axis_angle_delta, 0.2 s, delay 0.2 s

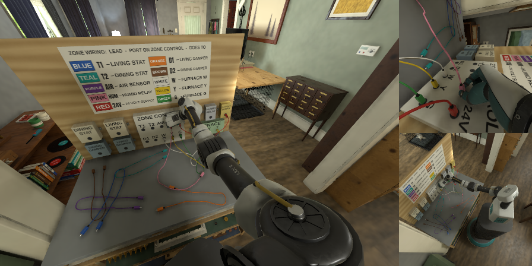R 720 -337 1047, 68 -11 -72, 16 99 0, 0, tips 18 37 124, 17 59 127, 7 45 63, -10 43 56, -22 42 51. Base. Head -38 39. Camera 57 -55 1554, 61 -47 -63, -61 -79 0

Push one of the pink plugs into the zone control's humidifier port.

position: 0.7 -0.4 0.1; rotation: -0.42 -0.78 -0.47 0.6; thumb: -0.2 2.2 -0.9; index: 0.4 -2.7 -1.2; ring: 0.0 0.0 0.0; little: 0.1 -0.1 0.1
base: 0.0 0.0 0.0
head: -0.1 0.0
